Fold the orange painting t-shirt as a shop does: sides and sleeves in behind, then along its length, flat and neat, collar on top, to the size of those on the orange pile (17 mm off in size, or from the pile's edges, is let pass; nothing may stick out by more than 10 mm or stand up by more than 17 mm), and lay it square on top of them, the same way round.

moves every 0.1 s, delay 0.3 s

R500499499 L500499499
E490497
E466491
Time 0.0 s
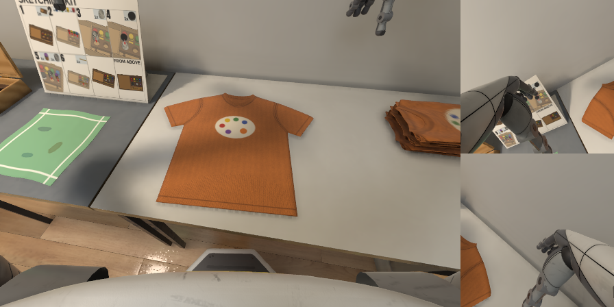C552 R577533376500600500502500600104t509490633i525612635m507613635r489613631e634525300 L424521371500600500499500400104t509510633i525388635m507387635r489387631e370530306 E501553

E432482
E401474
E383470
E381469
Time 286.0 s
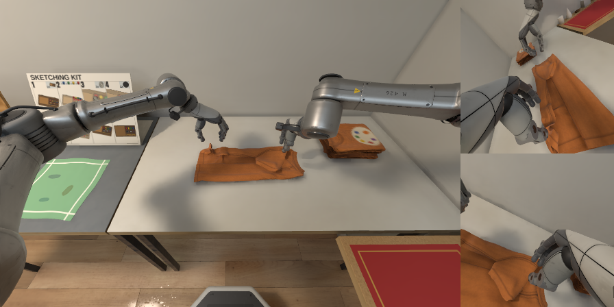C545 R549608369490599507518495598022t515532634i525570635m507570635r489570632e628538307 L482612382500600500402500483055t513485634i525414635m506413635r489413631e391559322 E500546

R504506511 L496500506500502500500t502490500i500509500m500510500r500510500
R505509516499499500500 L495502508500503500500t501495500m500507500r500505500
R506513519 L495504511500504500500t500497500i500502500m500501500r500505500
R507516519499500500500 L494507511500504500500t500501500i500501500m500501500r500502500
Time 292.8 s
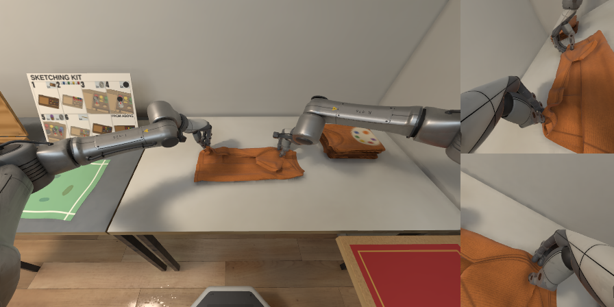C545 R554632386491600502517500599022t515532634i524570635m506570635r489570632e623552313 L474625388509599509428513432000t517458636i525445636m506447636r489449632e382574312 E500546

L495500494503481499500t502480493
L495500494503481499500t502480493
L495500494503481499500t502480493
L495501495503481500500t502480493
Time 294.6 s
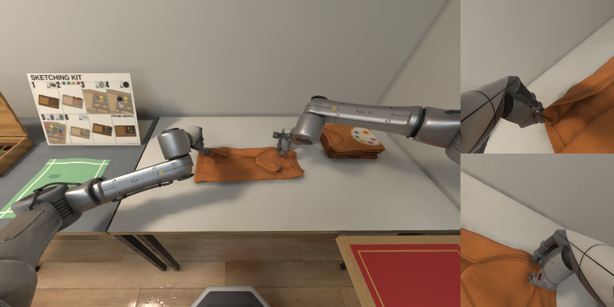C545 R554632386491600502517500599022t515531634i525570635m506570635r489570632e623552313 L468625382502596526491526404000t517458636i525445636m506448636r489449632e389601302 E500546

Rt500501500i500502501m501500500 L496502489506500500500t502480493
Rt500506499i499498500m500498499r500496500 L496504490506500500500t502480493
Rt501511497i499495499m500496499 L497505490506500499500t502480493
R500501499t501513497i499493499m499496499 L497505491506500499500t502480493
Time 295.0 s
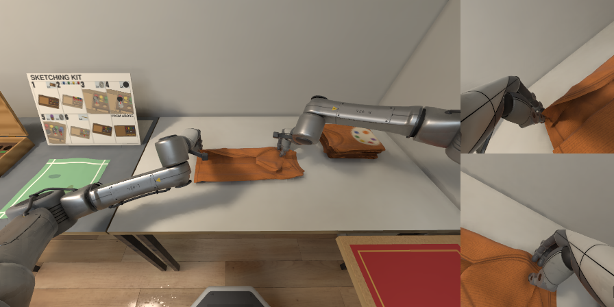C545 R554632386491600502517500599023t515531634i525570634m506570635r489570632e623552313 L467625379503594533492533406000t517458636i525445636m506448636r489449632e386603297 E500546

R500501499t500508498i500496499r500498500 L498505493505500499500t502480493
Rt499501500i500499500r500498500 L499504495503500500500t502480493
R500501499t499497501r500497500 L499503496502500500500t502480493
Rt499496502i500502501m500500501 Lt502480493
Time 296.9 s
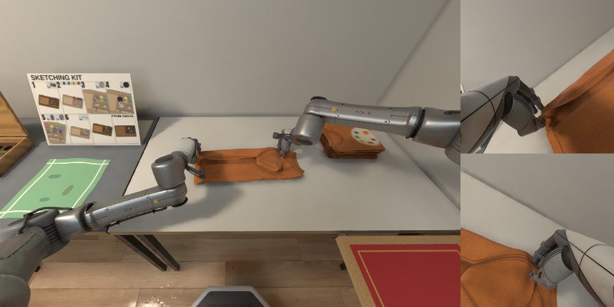C545 R554633386491600502517500599012t517538633i524567635m506564634r489562632e623552313 L465629375504590544493544410017t516466634i525433635m507433635r489433631e384609289 E500546

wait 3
R500499499500499501500 L500497499499500500500
R500495498 L499494499497500499500
R501489498500498503500 L499488499495500499500
R501482497500497504500i501501500 L499484499492500498500
R501477495501496505500 L499481498490500498500e497481517
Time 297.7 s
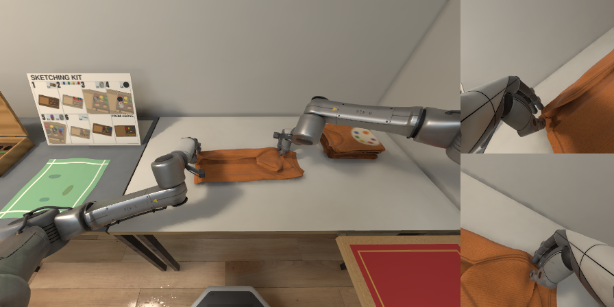C545 R555632386491600502516500599012t516537634i524567635m506564635r489562632e623552313 L465628374504591542493542410016t516466634i525433635m507433635r489433631e384608289 E500546

R502475493501496506500t499496500i500502500m501505500r500507499 L499478498489500498500e497478519
R503475491500496506500 L500478498488500497500e499479518
R503476489500496506500m500504500r500507500 L501479498487500497500
R503478486500495506500 L501480497487500497500
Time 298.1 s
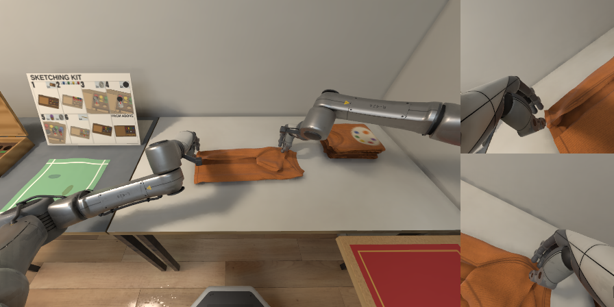C545 R555624384484599502511500599015t516536634i525568635m506565635r489562632e627548309 L465621374507595531494531405016t516466634i525434635m507433635r489433631e382602294 E500546

R504479484500495507500 L501481497488500498500
R503482484501496506500 L502484497489500498500
R503485485500497505500 L502487497491500498500
R502490489500498503500 L501491498494500499500
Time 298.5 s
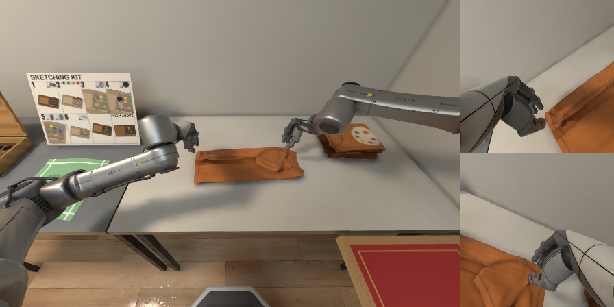C545 R556614379476597501504500600021t516532634i524569635m506570635r489570631e633543302 L466613372511599512495513401016t516466634i525434635m507433635r489433631e382594301 E500546

R501494493500499502500 L500494498496500499500
R500498496
R500499498
hold
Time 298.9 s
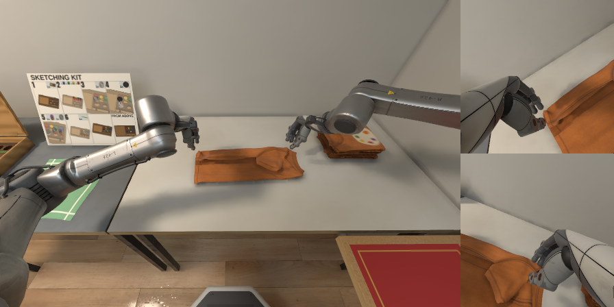C545 R557609374470595501500500600021t516532634i524569635m506570635r489570631e638540295 L466608371514599500495501400016t516466634i525434635m507433635r489433631e383589306 E500546

hold
R498499499500500501500
R494498497499501504500
R487496494496503509500
R479493490494505515500e499503502
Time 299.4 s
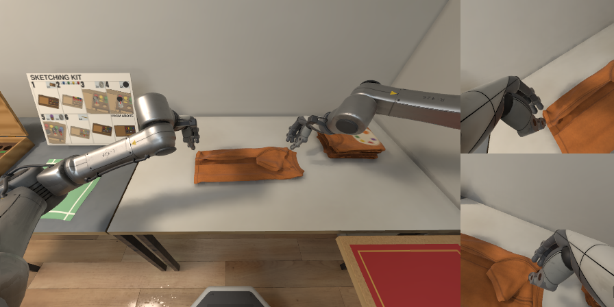C545 R557609373469595500500500600021t516532634i524569635m506570635r489570631e639540294 L467608371514599499495500400016t516466634i525434635m507433635r489433631e383588306 E500546

R471489487491508521500e500504501
R465484485487511527500e499507502
R462478485484514533500e499511501
R461470487480517538500e501512500 Le501498502
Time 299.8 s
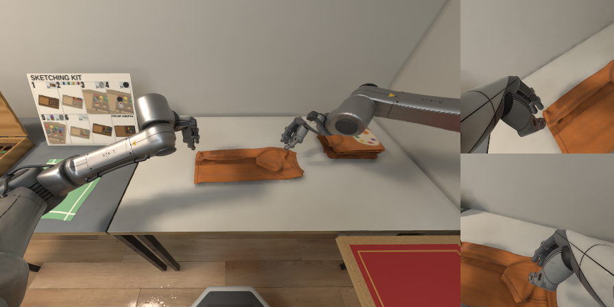C545 R547606370449586495507510599022t516532634i524569635m506570635r489570631e639541294 L467608371514599499495500400016t516466634i525433635m507433635r489433631e383588306 E500546

R462463489475520543500e502514499
R466457493470523547500e501514500
R475454501466525550500e501517498 Le501503500
R486452510461527552500e501519498
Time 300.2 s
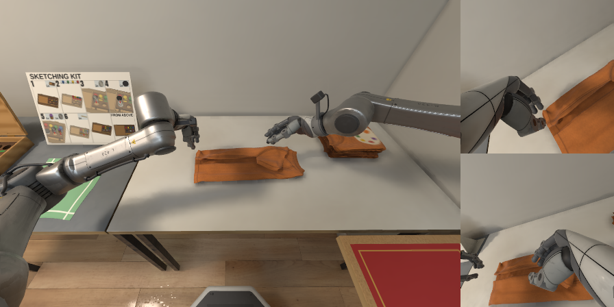C545 R529592364410543493516546587022t516532634i524569635m506570635r489570631e639545294 L467608371514599499495500400016t516466634i525433635m507433635r489433631e383588306 E500546

R499456518456528554500e502521496
R511465525452530556500
R523478531449531557500
R532493533446532557500
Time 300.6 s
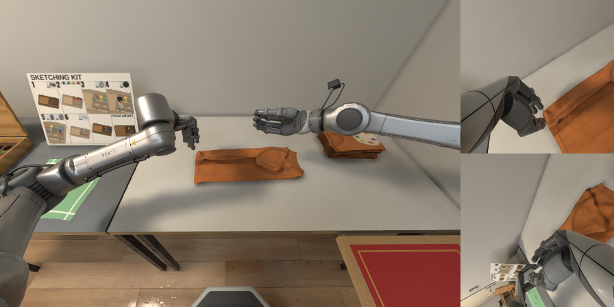C545 R523569370408474529488590542022t516532634i524569635m506570635r489570631e640550293 L467608371514599499495500400016t516466634i525433635m507433635r489433631e383588306 E500546

R537506531446532557500
R535514526447531556500e499519498
R530519520449529555500e498512501
R523521512452528553500e497509503
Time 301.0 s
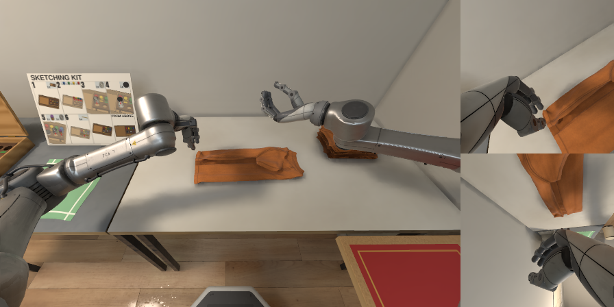C545 R535563385459464584431572497022t516532634i524569635m506570635r489570631e641556291 L467608371514599499495500400016t516466634i525434635m507433635r489433631e383588306 E500546

R517524505455527550500e496509504
R511527498457527546500
R507528492459527543500
R503529487460526539500e496509503
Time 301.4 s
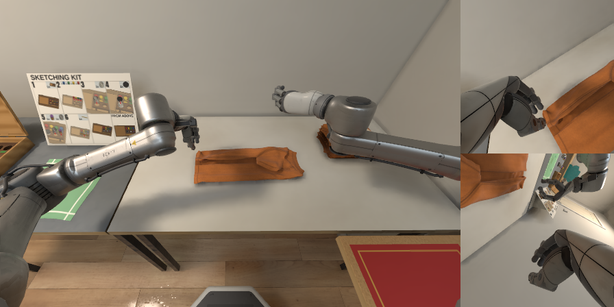C545 R550576393508535593402489513022t516532634i524569635m506570635r489570631e640562291 L467608371514599499495500400016t516466634i525434635m507433635r489433631e383588306 E500546

R500530483462525534500e497505503
R499528480466524528500e497504503
R498526478469522523500
R497522478472520519500
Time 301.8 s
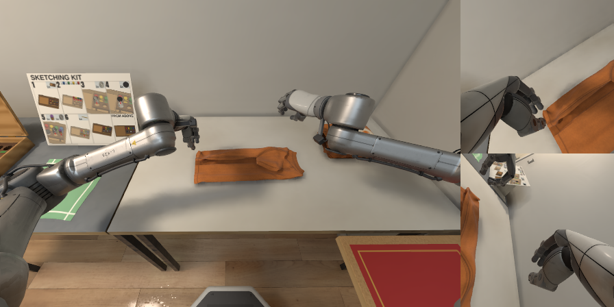C545 R552592387500586551434461565022t516532634i524569635m506570635r489570631e639566292 L467608371514599499495500400016t516466634i525433635m507433635r489433631e383588306 E500546

R496519479476517515500
R496515482480514511500
R497510485485511508500
R498506490490507505500
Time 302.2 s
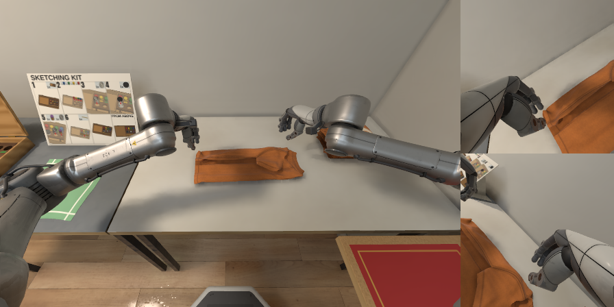C545 R550603377481597514468480593022t516532634i524569635m506570635r489570631e639568291 L467608371514599499495500400016t516466634i525434635m507433635r489433631e383588306 E500546

R499502494495503502500
R500500497498501500500
R500499499
hold
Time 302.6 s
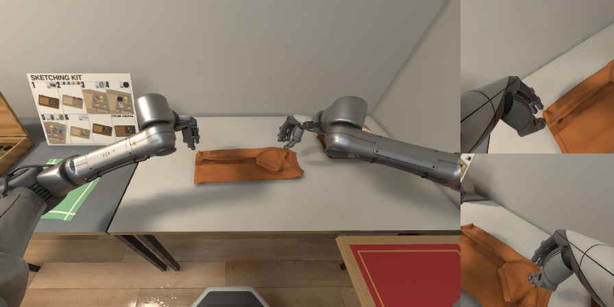C545 R549607372473596500481494598022t516532634i524569635m506570635r489570631e638569291 L467608371514599499495500400016t516466634i525434635m507433635r489433631e383588306 E500546

hold
R499500499t499497500i500503500m500503500r500503500 L500500499t499503500i500497500m500497500r500496500
R499501499t499493500i500507500m500506500r500507500 L501501499500499501500t499506500i500493500m500493500r500493500
R499504499t498490500i500510500m500509500r500509500 L503504499t499509500i500490500m500490500r500490500
R500506499t499492500m500508500r500508500 L505506498500498500500t498510500i500489500m500489500r500489500
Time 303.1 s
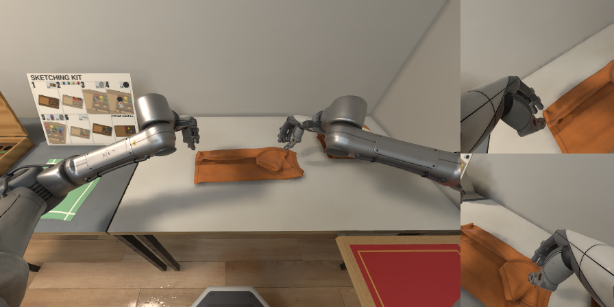C545 R549607372474596500481495598022t516532634i524569635m506570635r489570631e638569292 L467608371514599499495500400016t516466634i525433635m507433635r489433631e383588306 E500546

R499509499 L506508498500498500500t499509500i500492500m500492500r500492500
R499511499 L507510498500498501500i500495500r500495500
R499514499 L507513498500497502500
R499516500 L508515497500496501500
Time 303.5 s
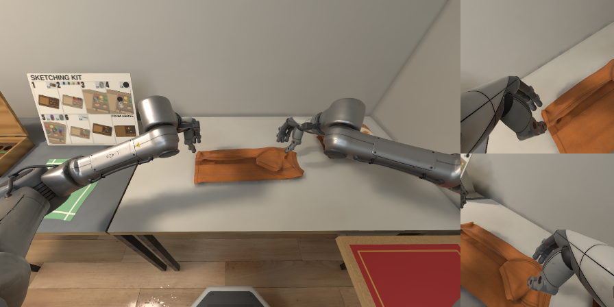C545 R549609372474596500481495598040t514523634i524579635m506579635r489579631e638570291 L468610371513599499497500400035t514475634i525423635m507423635r489423631e385589307 E500546

R499516499 L507516498501496501500
R499517499 L506517498501497501500
R499517499 L504517498500497501500
R499518499 L503518498
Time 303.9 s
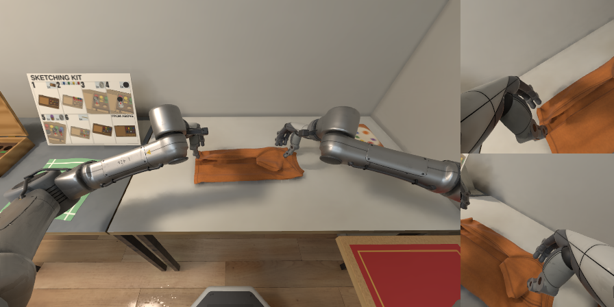C545 R549616372474596500481495598043t514521634i524580635m506581635r489581631e637575291 L472617370512599500502500400046t514480634i525418635m507419635r489418631e390595307 E500546

R499516499 L503517498
R499514499 L502516498e502506497
R500512499 L500513499e500503498
R500510499 L499510499
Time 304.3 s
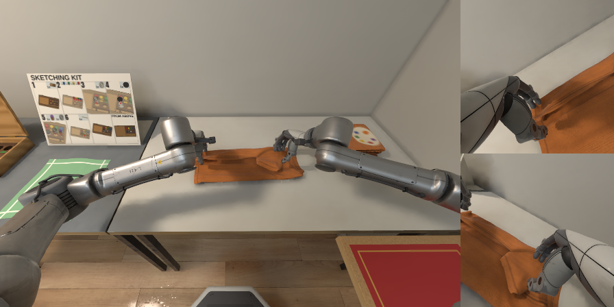C545 R549624372474596500481495598043t514521634i524580635m506581635r489581631e636580289 L473625370510599500505500400046t514480634i525418635m507419635r489418631e392599306 E500546

R499506499 L499507499
R499503499 L500504499
hold
hold
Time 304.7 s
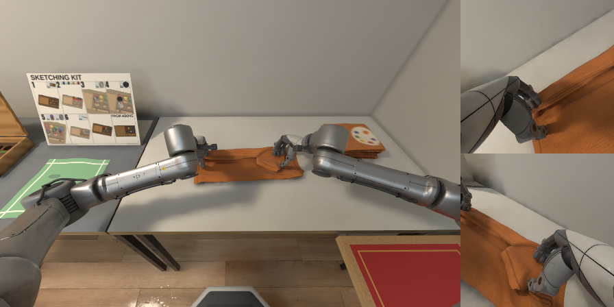C545 R549629372474596500481495598043t514521634i524580635m506581635r489581631e635583289 L474630370510599500505500400046t514480634i525418635m507419635r489418631e392601305 E500546

hold
R499500499
R499501499 L500500499
R499502499 L500501499
R499503499
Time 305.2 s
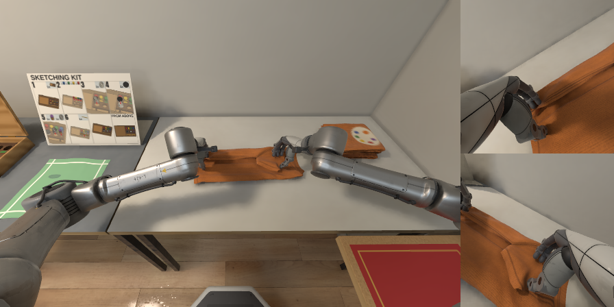C545 R548630372474596500481495598043t514521634i524580635m506581635r489581631e635584289 L474631370510599500505500400046t514480634i525418635m507419635r489418631e392601304 E500546

R498502499 L499501499
R498502499
R499502499
R499502499 L500501500
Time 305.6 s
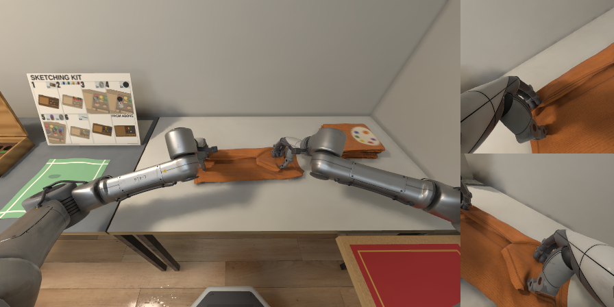C545 R548631372474596500481495598043t514521634i524580635m506581635r489581631e635584288 L474632370510599500505500400046t514480634i525418635m507419635r489418631e392601304 E500546

R499502499t500499500
R499502499 L500501499
L499501499
R499502499 L500501499
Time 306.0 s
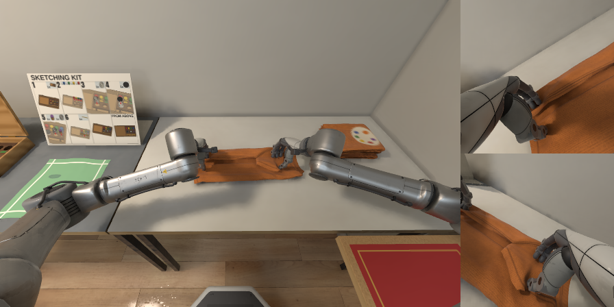C545 R548632372474596500481494598043t514521634i524580635m506580635r489581631e634585289 L474632370510599500505500400046t514480634i525418635m507419635r489418631e392601304 E500546

Rm501501501 L500501499m500499500
R499503499 L500502499
Rr499501500
Rt500500501
hold
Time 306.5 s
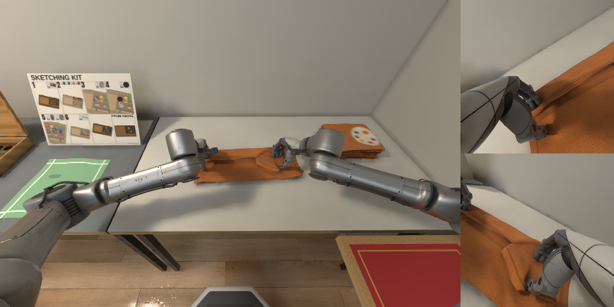C545 R548632372474597500481494598043t514521634i524580635m507580635r489581631e634585289 L474633370510599501505500400046t514480634i525418635m507418635r489418631e392602304 E500546

Rr500501501
hold
Rm499502501
Rt500502500m499500501r500500501 Lt500499500r500501500
Rt501505500i500497501m500496500r500496500 Lt501496500i500504500m500503500r500504500
R499502499t501507500m500494500r500495500 Lt501495500m500504500r500505500
Ri500496500r500494500 L499502500i500504500m500504500r500505500
Rt501506500i500494500m500494500r500495500 Lt501496500i500504500m500504500r500505500
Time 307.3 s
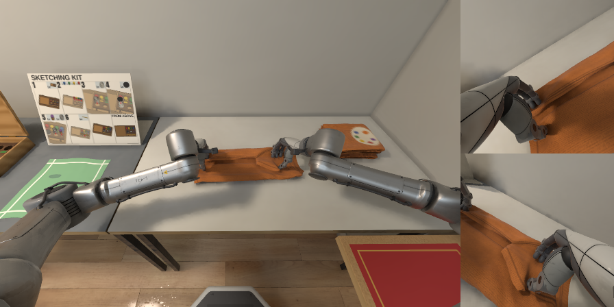C545 R548632372474597500481494598041t514522635i524579635m506579636r489580632e634585289 L474633370510599501505500400044t514479634i525419635m507419635r489418631e392602304 E500546

R500503498t501506500i500494500m500494500r500495500 Li500504500m500504500r500505500
Rt501506500i500494500m500494500r500495500 L500502499t501496500i500504500m500504501r500505500
Rt501506500i500494500m500494500r500495500 Li500504500m500504501r500505500
Rt501506500i500494500m500494500r500495500 L500503499t501496500i500504500m500504500r500505500
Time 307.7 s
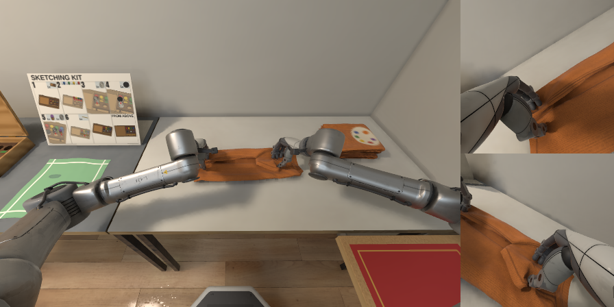C545 R548632372474596500481494598028t515529635i524573636m507573636r489574631e634585289 L474633370510599501505500400034t514475634i525425635m507425635r489425631e392602304 E500546

Rt501506500i500494500m500494500r500495500 Lt501496500i500504500m500505500r500505500
Rt501506500i500494500m500494500r500495500 Lt501496500i500505500m500504500r500505500
Rt501507499i500494499m500494499r500495500 L499502499t501496500i500505500m500504501r500504500
Rt501508499i500493499m500494499r500495500 Lt501495500i500505500m500504500r500504500
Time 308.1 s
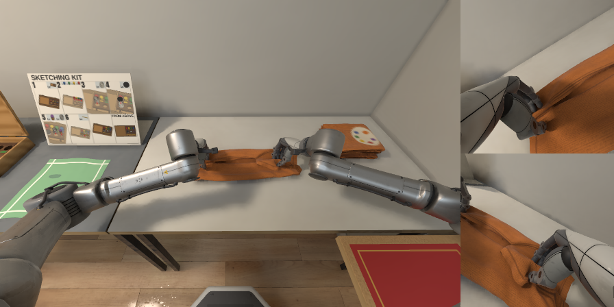C545 R548632372474596501481494598015t516535635i524565636m507567636r489568631e634585289 L474633370510599501505500400026t515472634i525429635m507430635r489431631e393602304 E500546

Rt501508499i500493499m500494499r500495500 Lt501495500i500505500m500504500r500504500
Rt501503499m499494500r500495500 L500503499t501495500i500505500m500505500r500504500
Ri500493500m499497500r500495500 Lt501495500i500505500r500504500
Ri500493499m499499499r500495500 Lt501495500i500505500m500504501r500504500
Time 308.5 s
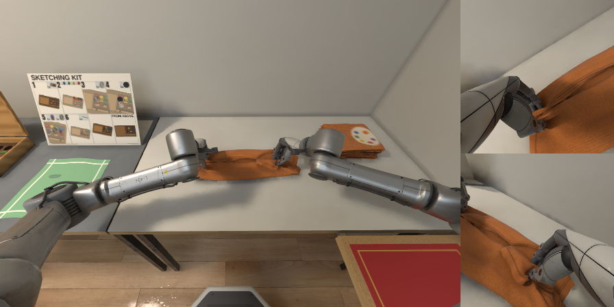C545 R548632372474596501481494598007t516538636i525560636m507562636r489563631e634585289 L474633370510599501505500400016t516468634i525435635m507435635r489436631e392602304 E500546

Ri499493499m500500499r500495500 Lt501494500i500506500m500504500r500504500
Rt501509498i498496498m500497499r500493500 Lt501493500i500506500m500505500r500505500
Rt502516496i498494497m500495499 Lt501493499i500507499m500505500r500505500
Rt503522493i498492496m500493498r500497499 L499502498t501497499i499507498m500505500r500505500
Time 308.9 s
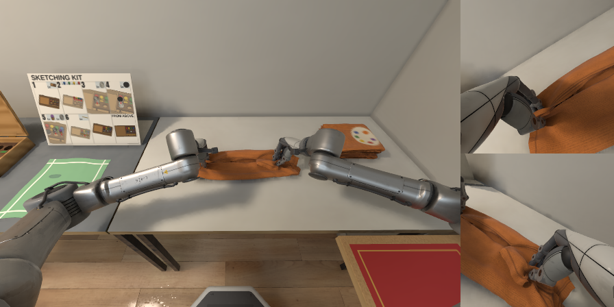C545 R548632372474596501481494598007t516536635i526556636m506561635r489558632e634585289 L474633370510599501505500400008t516464635i525441636m507439635r489441631e393602304 E500546

Rt503522493i498492496r500496498 Lm500506500r500505500
R500503498t503522493m500493498 L500503499m499506500
Rt503522493i498491497r500498499 L500503499t501490498i499503499m499502499
Rt503522492 Lt502484496i498506498m499502498
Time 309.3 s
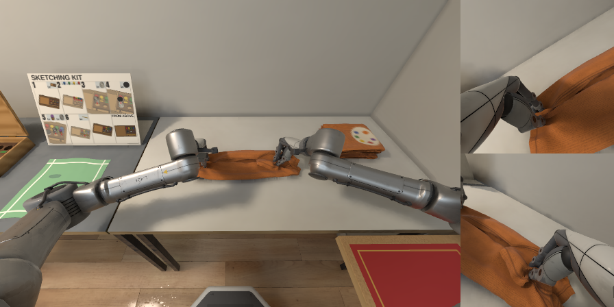C545 R548631372474596500480494598003t516537636i525554635m507559636r489554631e634585289 L474633370510599501505500400004t516465635i526446636m507444636r489446631e392602304 E500546

R500503499t503523493m499494497 Lt503478493i497509497m500503497
Rt503522493 Lt503478493i497510496m500505497
Rt503522493 L499502499t502479493
Rt503522493 Lt502479493
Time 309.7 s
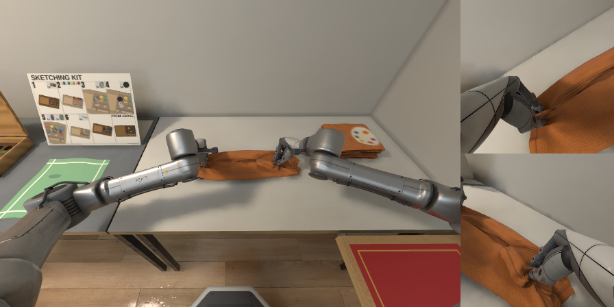C545 R548631372474596500481494598003t516538635i526555636m507558636r489553631e634585289 L474633370510599501505500400002t516463635i525446636m506444635r489448631e392602304 E500546

Rt503522493 Lt502479493
Rt503522493 Lt502479493
Rt503522493 Lt502479493
Rt503522493m499493497 Lt502479493
Rt503522493i497489496 L499503499t502479493
Rt503522493 Lt502479493
Rt503522493 Lt502479493
Rt503522492 Lt502479493
Rt503522492 L499502500t502479493
Rt503522492 Lt502479493
Rt503521493 Lt502479493
Rt503521493 Lt502479493
Rt503521493 Lt502479493
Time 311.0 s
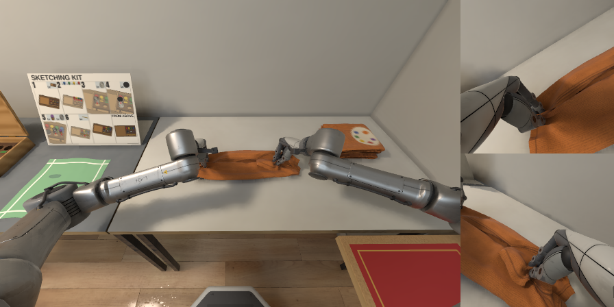C545 R548631372474596500481494598001t517539635i526555636m506558636r489553631e634585289 L474633370510599501505500400001t516463635i525446636m507444635r489448631e392602304 E500546

Rt503521493 Lt502479493
Rt503521493 Lt502479493
Rt503521493 Lt502479493
Rt503521493 Lt502479493
Rt503521493 Lt502479493
Rt503521493 Lt502479493
Rt503521493 Lt502479493
Rt503521493 Lt502479493
R501502499t503521493 L500501499t502479493
R501501499t503521493 L500500499t502479493
R500498498t503521493 L500498499t502479493
R500496498t503521493 L500495499t502480493
R499492499t503521493 L501491499t502480493
R498488499t502521493 L501488499t502480493
R498486498t502521493m500493497 L502486498t502480493
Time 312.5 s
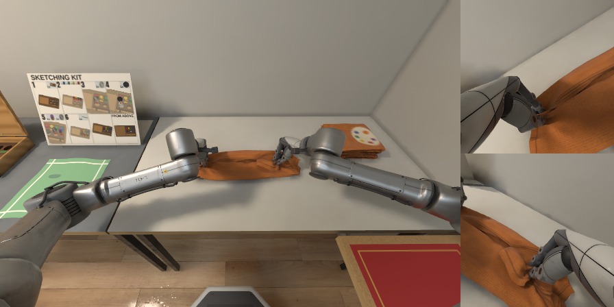C545 R548631372474596500481495598001t517539635i526555636m506558636r489552630e634585289 L474632370510599500505500400001t516463635i525446636m507444635r489448631e393602304 E500546

R498485498t502521493 L502485498t502480493
R498484498t502521493 L502485498t502480493
R498483499t502521493m500493497 L501484499500499501500t502480493
R498484499t502521493 L502484499t502480493
